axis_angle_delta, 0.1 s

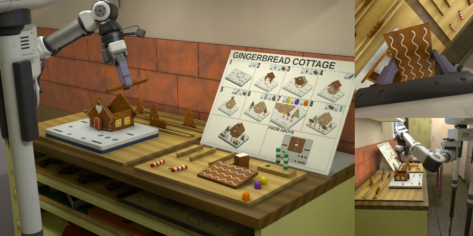R 599 -67 1031, -7 -37 -92, -68 -66 32, 78. Base. Camera -681 -1102 1360, 80 54 -26, 55 -83 -2

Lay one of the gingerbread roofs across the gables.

position: 1.3 6.2 0.9; rotation: -0.38 0.47 0.80 11.7; gripper: 7.0
base: 0.0 0.0 0.0
